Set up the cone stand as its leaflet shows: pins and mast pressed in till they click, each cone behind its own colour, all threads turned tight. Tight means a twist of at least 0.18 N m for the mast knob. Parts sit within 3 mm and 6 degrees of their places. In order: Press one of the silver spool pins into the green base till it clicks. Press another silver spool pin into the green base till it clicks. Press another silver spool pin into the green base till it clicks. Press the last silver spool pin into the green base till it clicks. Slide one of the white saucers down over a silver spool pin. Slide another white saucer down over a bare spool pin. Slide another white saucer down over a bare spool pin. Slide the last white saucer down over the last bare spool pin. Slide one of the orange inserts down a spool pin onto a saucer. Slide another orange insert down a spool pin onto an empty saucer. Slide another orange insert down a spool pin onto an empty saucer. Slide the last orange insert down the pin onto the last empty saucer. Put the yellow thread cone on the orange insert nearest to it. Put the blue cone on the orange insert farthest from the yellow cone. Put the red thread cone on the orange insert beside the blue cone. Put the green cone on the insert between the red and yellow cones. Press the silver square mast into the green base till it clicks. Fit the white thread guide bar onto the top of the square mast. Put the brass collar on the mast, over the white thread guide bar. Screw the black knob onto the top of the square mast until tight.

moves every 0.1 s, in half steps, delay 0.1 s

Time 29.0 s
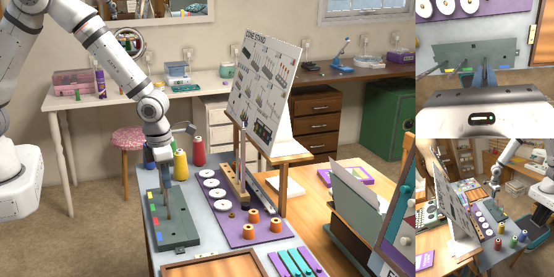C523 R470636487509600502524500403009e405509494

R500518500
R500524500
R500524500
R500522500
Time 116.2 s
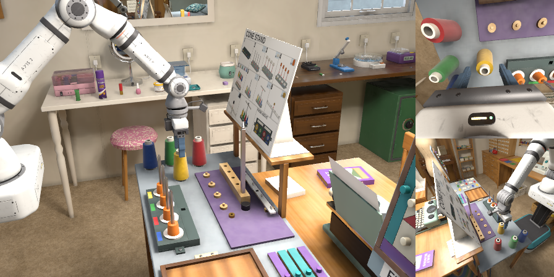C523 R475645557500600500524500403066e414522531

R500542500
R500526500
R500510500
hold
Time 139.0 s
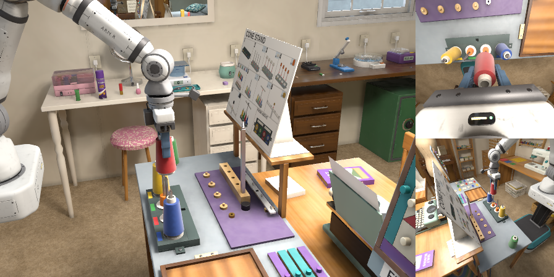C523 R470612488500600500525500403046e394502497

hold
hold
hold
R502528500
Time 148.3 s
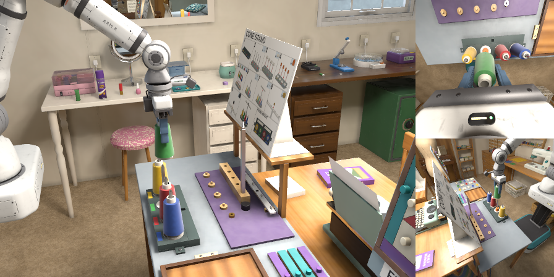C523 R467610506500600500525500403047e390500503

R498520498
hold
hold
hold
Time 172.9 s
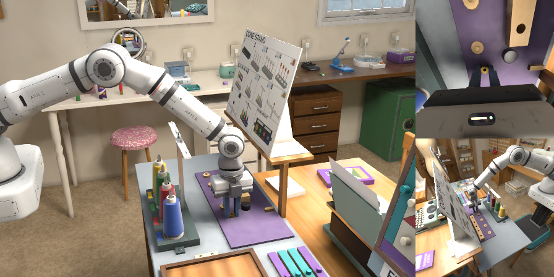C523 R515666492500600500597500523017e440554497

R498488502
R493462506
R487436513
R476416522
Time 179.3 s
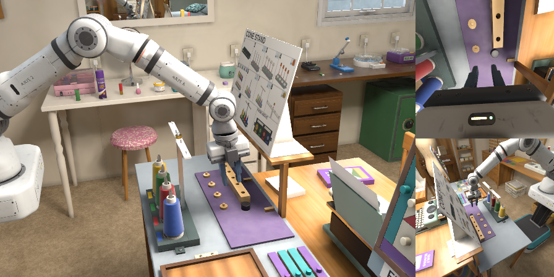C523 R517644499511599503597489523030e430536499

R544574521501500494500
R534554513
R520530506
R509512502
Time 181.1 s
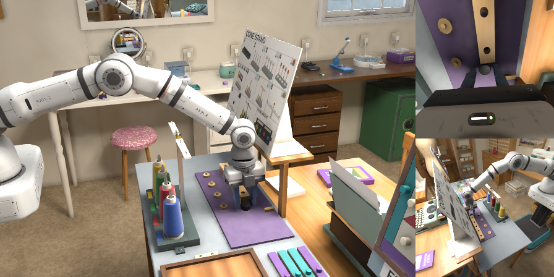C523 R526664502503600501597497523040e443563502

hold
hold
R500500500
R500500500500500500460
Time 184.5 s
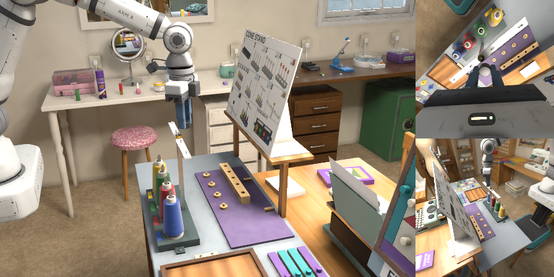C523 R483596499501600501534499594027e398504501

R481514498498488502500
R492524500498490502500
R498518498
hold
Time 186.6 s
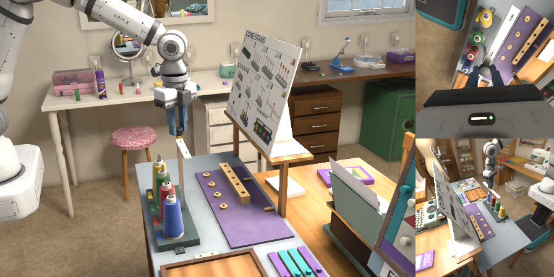C523 R479602499500600500579500562027e396503501

R502502500500610500500
R500502500500610500500
R500502500500610500500
R500502500500610500500
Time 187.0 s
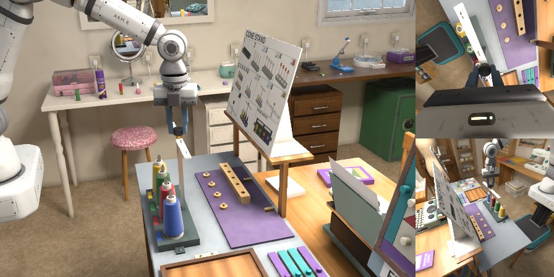C523 R479602499500600500599500483027e396503501

R500502500498612500500
R500502500498612500500
R500502500500610500500
R500502500500610500500
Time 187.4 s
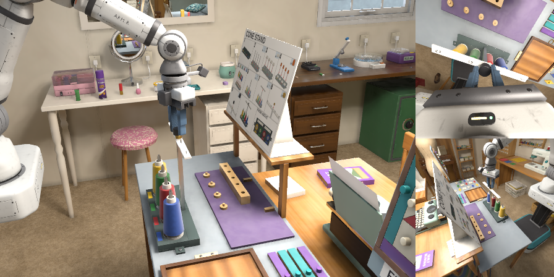C523 R479602499500600500554500416027e396503501

R500502500500610500500
R500502500500610500500
R500502500500612500500
R500502500498612500500
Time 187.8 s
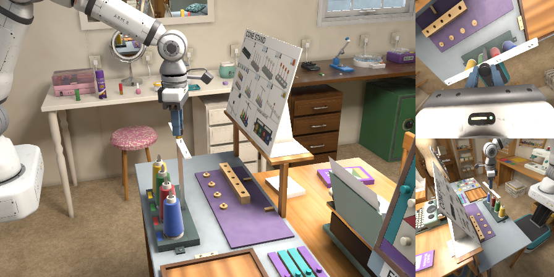C523 R479602499500600500475500403027e396503501

R500502500498610500500
R500502500498610500500
R500502500498610500500
R500502500498610500500
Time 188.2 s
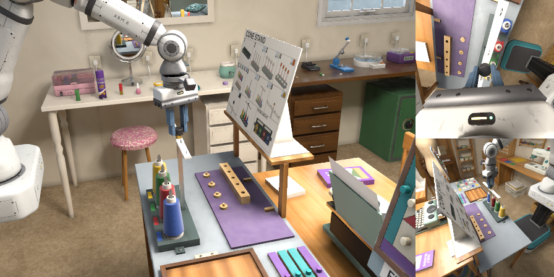C523 R479602499500600500411500454027e396503501

R500502500500610500500
R500502500500612500500
R500502500498612500500
R500502500498610500500
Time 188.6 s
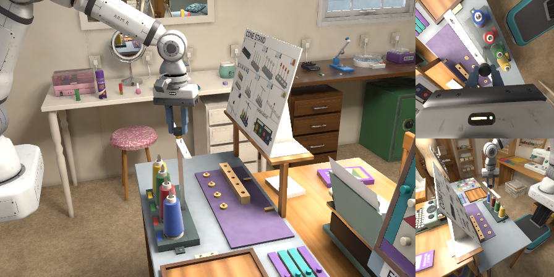C523 R479602499500600500406500535027e396503501

R500502500500610500500
R500502500500610500500
R500502500500604500500
R500502500500566500500
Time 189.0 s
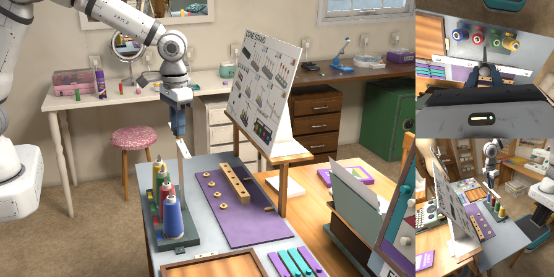C523 R479602499500600500461500592027e396503501

hold
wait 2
R500502500500500500510
R500502500500500500507
hold
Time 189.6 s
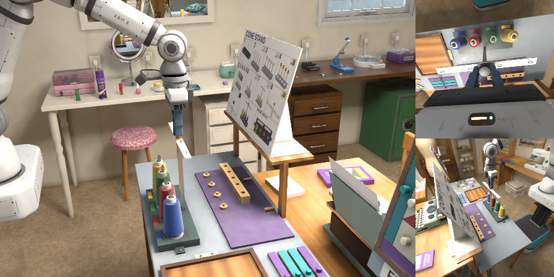C523 R479602499500600500480500598027e396503501

hold
hold
hold
R500500500500474500500
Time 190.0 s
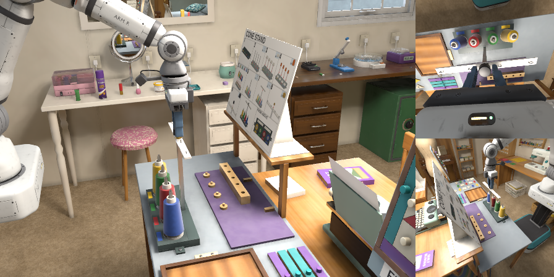C523 R479602499500600500480500598034e396503501

R500500500500430500500
R500500500500400500500
R500498500500390500500
R500498500500388500500
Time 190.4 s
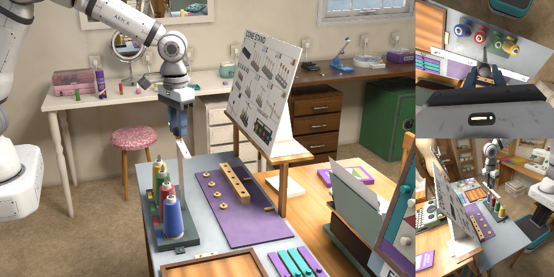C523 R479603499500600500432500573034e396503501

R500500500500388500500
R500500500500390502500
R500500500500390502500
R500500500502388500500
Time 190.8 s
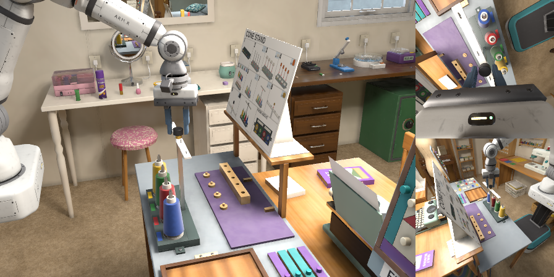C523 R479602499500600499400500499034e396503501

R500498498502388500500
R500498498500390500500
R500500500500390500500
R500500502500388500500
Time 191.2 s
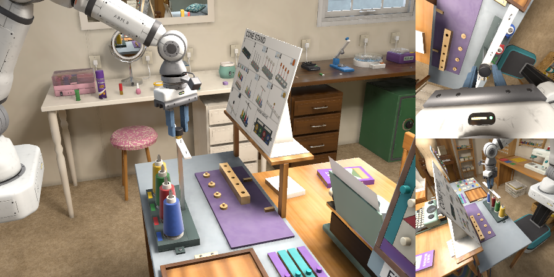C523 R479602499500600500434500425034e396503501

R500498500500388500500
R500500500500390500500
R500500500500390500500
R498500500500390500500
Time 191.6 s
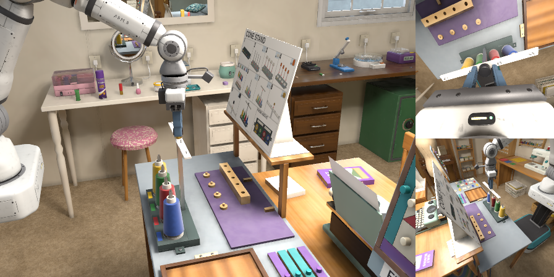C523 R479602499500600500522500402034e396503501

R498498500500388500500
R500498500500388500500
R500500500500390500500
R500500500500390500500
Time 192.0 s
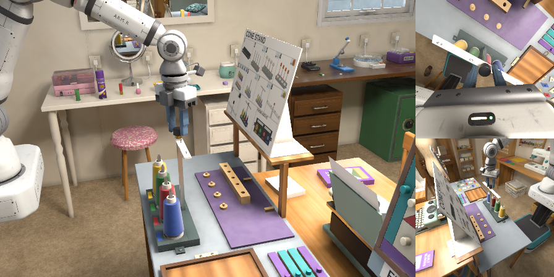C523 R479602499500600500587500450034e396503501

R500500500500388500500
R500500500500388500500
R500500500500390500500
R500498500500390500500
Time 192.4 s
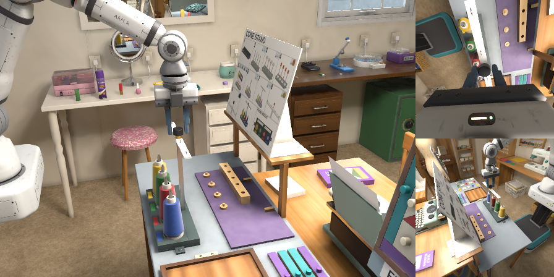C523 R479602499500600500598500521034e396503501

R500498498500388500500
R500500498500388500500
R500500500500390500500
R500500500500414500500
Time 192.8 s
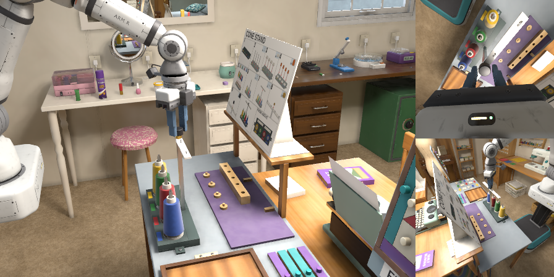C523 R479602499500600500541500591034e396503501

R500500500500458500500
hold
hold
R498498500500500500466
hold
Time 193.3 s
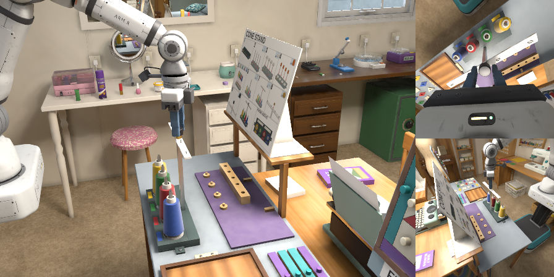C523 R479602499500600500523500597034e396503501

R500500500
hold
R500500500500508500500
R500502500500548500500
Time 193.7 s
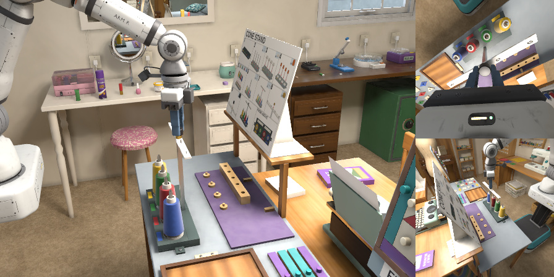C523 R479602499500600500523500597027e396503501

R500502500500588500500
R500502500500606500500
R500502500500612500500
R500502500500612500500
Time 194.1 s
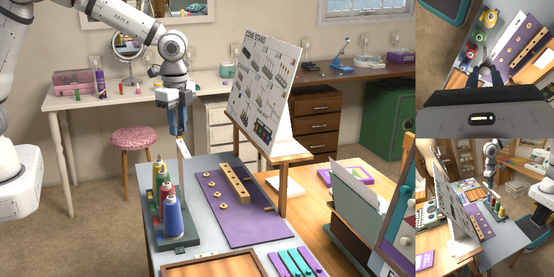C523 R479602499500600500570500572027e396503501

R500502500500612500500
R500502500498612500500
R500502500498612500500
R500502500500610500500
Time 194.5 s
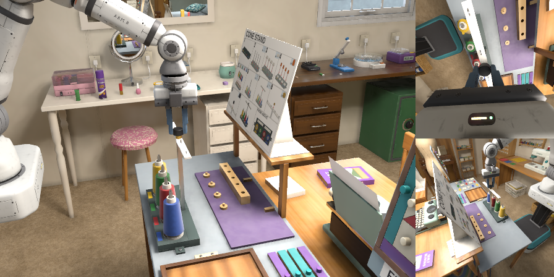C523 R479602499500600500600500495027e396503501

R500502500500610500500
R500502500498612500500
R500502500498612500500
R502502500500612500500
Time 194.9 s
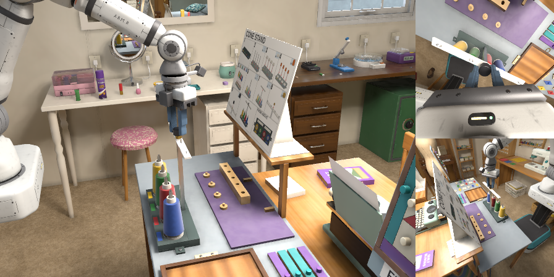C523 R479602499500600500564500423027e396503501

R502502500500612500500
R500502500498612500500
R500502500498610500500
R502502500498610500500
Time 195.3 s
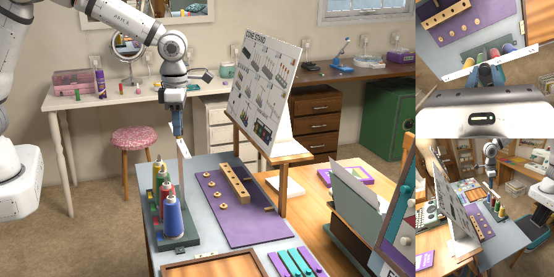C523 R479602499500600500485500401027e396503501

R502502500498612500500
R500502500498612500500
R500502500498612500500
R500502500498610500500
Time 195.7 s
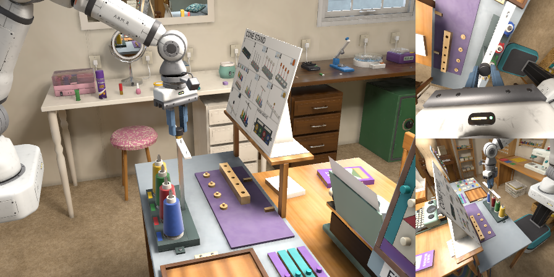C523 R479602499500600500417500444027e396503501

R500502500498610500500
R500502500498612500500
R500502500500612500500
R500502500500612500500
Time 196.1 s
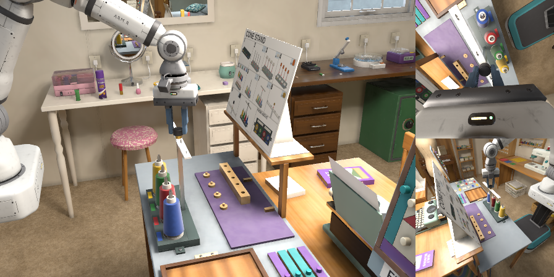C523 R479602499500600500406500534027e396503501

R500502500500612500500
R500502500500610500500
R500502500500604500500
R500502500500566500500
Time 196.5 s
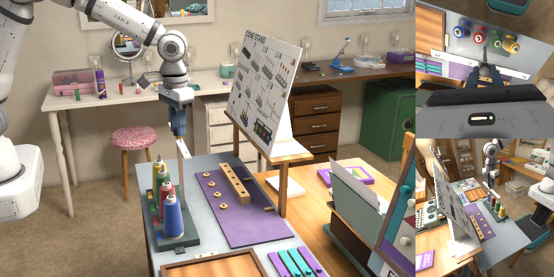C523 R479602499500600500453500588027e396503501

hold
hold
R500502500500500500500
hold
R500502500500500500510
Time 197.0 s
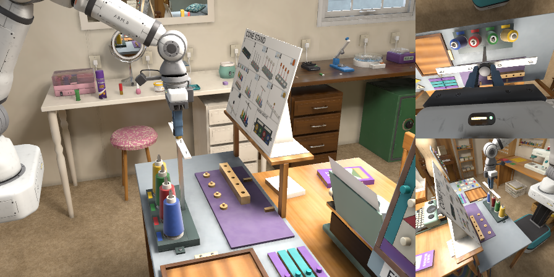C523 R479602499500600500481500598027e396503501

R500502500500498500507
hold
hold
R500500500500492500500
R500500500500454500500
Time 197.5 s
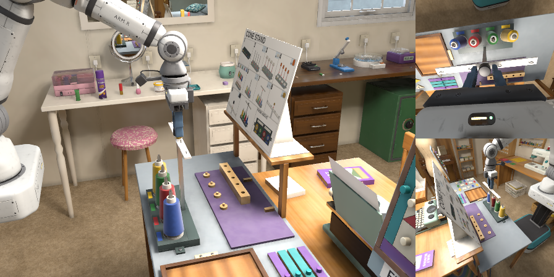C523 R479603499500600500480500598034e396503501

R500500500500412500500
R500498500500392500500
R500498500500390500500
R500500500500390500500
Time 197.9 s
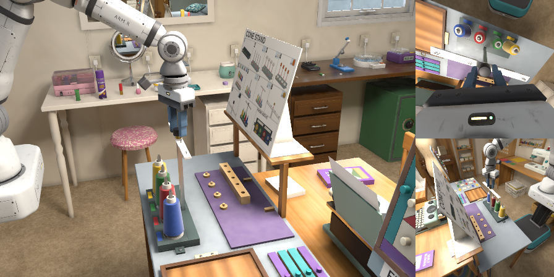C523 R479603499500600500432500573034e396503501

R500500500500388500500
R500500498500388502500
R500498498500388502500
R500500500500390500500
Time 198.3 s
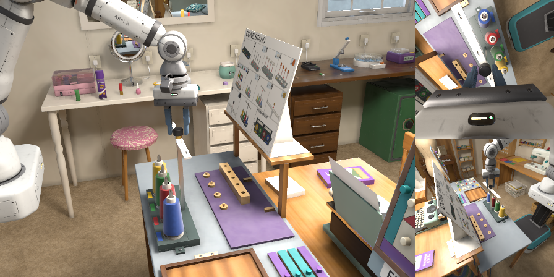C523 R479603499500600499400500499034e396504501

R500500500500390500500
R498498500500388500500
R500498500500388502500
R500500500500390502500
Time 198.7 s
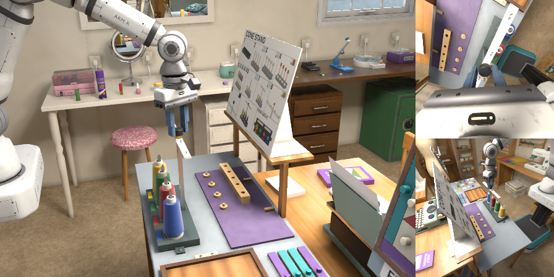C523 R479602499500600499434500425034e396503501

R500500500500390500500
R500500500502388500500
R500498500500388500500
R500500500500388500500
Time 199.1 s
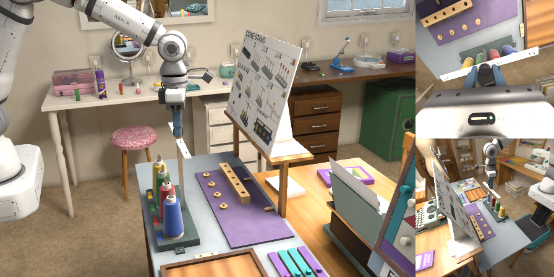C523 R479602499500600500511500401034e396503501

R500500500500388500500
R500500498500390500500
R500500500500390500500
R500500500500390500500
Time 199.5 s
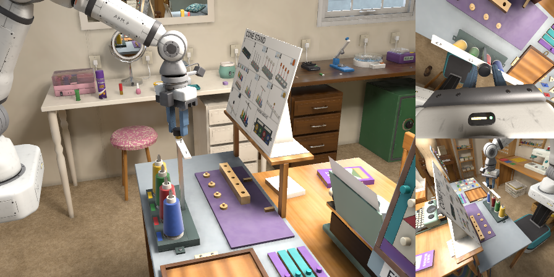C523 R479602499500600500581500442034e396503501

R498498500500388500500
R498498500500388500500
R500500500500388500500
R500500500500390500500
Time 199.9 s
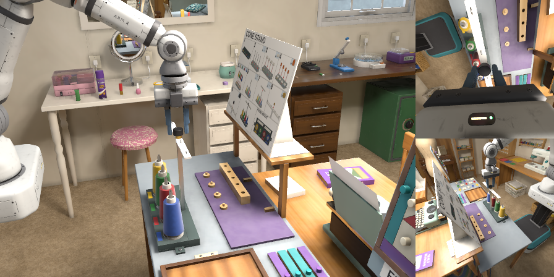C523 R479602499500600500598500521034e396503501

R500500500500390500500
R500498500500388500500
R500498500500396500500
R500500500500436500500
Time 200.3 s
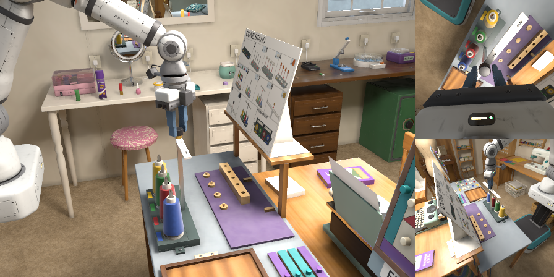C523 R479602499500600500550500587034e396503501

R500500500500478500500
R500500500500496500500
hold
hold
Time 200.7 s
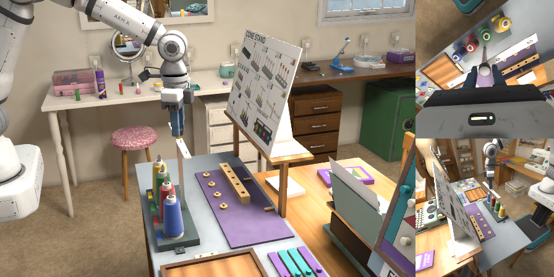C523 R479602499500600500523500597034e396503501

R500500500500502500466
hold
R500500500500500500500
hold
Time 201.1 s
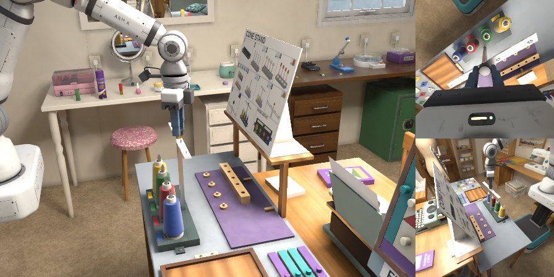C523 R479602499500600500523500597027e396503501

R500500500500508500500
R500500500500546500500
R500500500500588500500
R500502500500606500500
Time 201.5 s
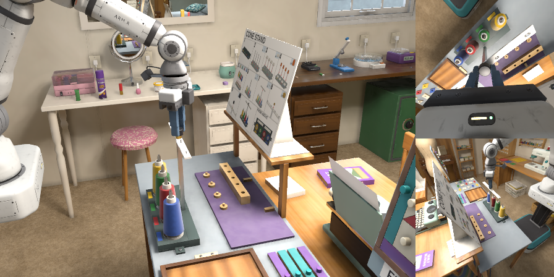C523 R479602499500600500545500589026e396503501

R500502500500610500500
R500502500500612500500
R500502500500612500500
R500502502500612500500
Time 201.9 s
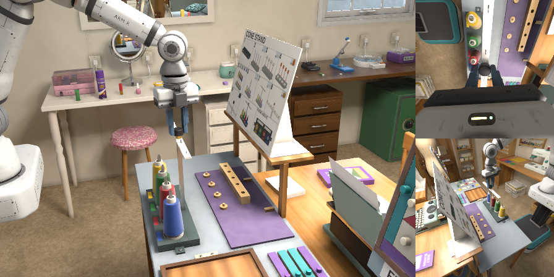C523 R479602499500600500596500527026e396504501

R500502502500612500500
R500502502498610500500
R500502502498610500500
R502502502500612500500
